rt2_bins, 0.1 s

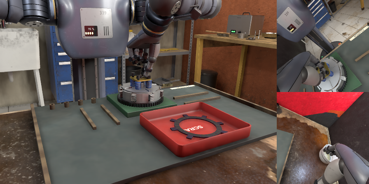R 462 -346 297, 0 0 -100, 92 -39 0, 96, tips 15 -12 123, 21 106 124, 4 106 125, -13 107 122, -28 104 102. L 464 55 107, 1 -2 -100, 100 2 1, 0, tips 11 -46 121, 16 -56 125, 7 -45 63, -10 -43 56, -22 -42 51. Camera 1061 -232 268, -87 38 -31, 40 92 2

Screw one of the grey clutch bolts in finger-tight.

0 128 128 128 128 128 128 0 128 128 128 128 128 128 128 128 128 128 128 128 128 128 128 129 128 128 128 126 86 255 128 128 128 128 128 128 128 128 128 128 128 128 128 128 128
